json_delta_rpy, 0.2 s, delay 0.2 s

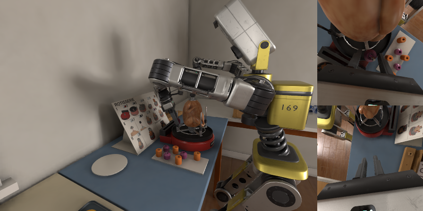R 396 -331 290, -18 46 -87, 93 37 0, 20. L 392 36 145, -39 -16 -91, -37 93 -1, 48. Base. Camera 63 768 435, 51 -83 -24, -86 -51 -3

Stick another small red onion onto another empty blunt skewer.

{"left": {"position": {"x": 8.6, "y": 8.5, "z": 33.3}, "rotation": {"roll": 0.4, "pitch": -0.2, "yaw": -1.5}}}
